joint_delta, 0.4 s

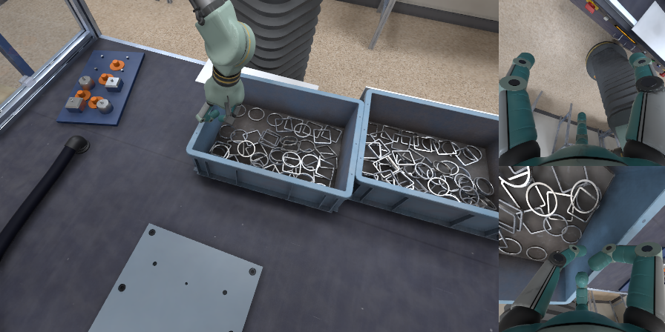R joints -40 130 -5 104 -77 56 -28, 367 -506 105, -15 -8 -98, -88 -45 17, 9, tips 0 0 146, 16 9 108, -16 9 108. L joints 120 25 -94 89 -106 123 -67, 481 107 378, 0 0 -100, 0 -100 0, 142, tips 0 82 147, 71 -41 147, -71 -41 147. Torso joints 383. Base. Camera 755 -760 666, -36 33 -87, 67 74 0

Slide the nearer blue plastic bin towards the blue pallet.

R517492481511492495500501t500500500i499501501m501500500
